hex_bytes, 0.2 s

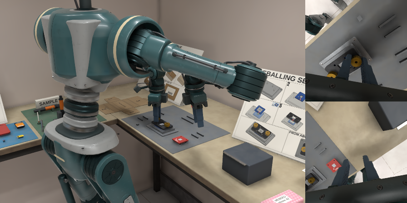R 155 505 1123, 13 99 1, 16 -1 -99, 33. L 9 597 1375, 0 100 0, 28 0 96, 23. Base. Camera 638, -1 35 93, 100 2 0

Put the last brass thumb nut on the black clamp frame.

800800800800800800B3B7F68147ED80B7F96ABA74800800800
